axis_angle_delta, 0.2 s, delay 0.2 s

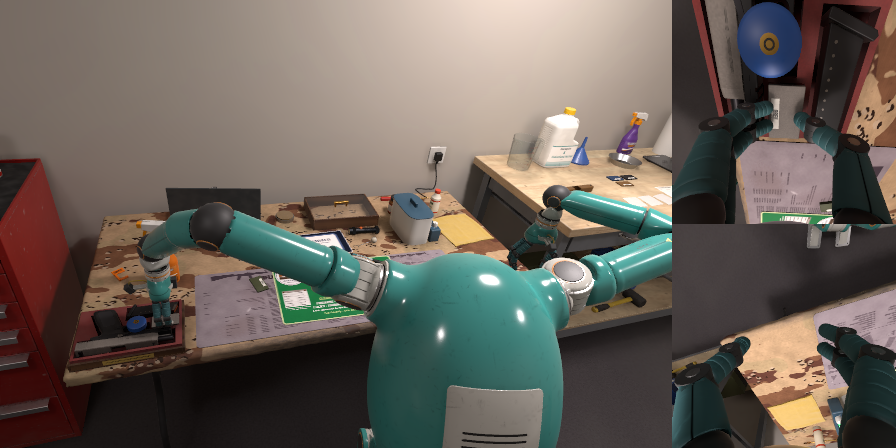R 371 -326 191, 0 0 -100, 0 100 0, 76, tips 0 -47 146, 12 46 147, -12 46 147. L 216 726 58, -1 1 -100, 96 27 0, 22, tips 0 19 144, 12 -20 146, -12 -20 146. Base. Camera -628 358 943, 84 -7 -54, -2 -100 9

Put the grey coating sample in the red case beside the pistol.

right position: 0.0 0.0 0.0; gripper: 7.6; thumb: 0.0 0.0 0.0; index: 0.0 -0.1 0.1; middle: 0.0 0.0 0.0
left position: 0.0 0.0 -0.8; rotation: 0.86 0.12 -0.50 0.2; gripper: 0.7; thumb: 0.0 -2.0 -0.9; index: 0.0 1.6 -0.6; middle: 0.0 1.5 -0.6
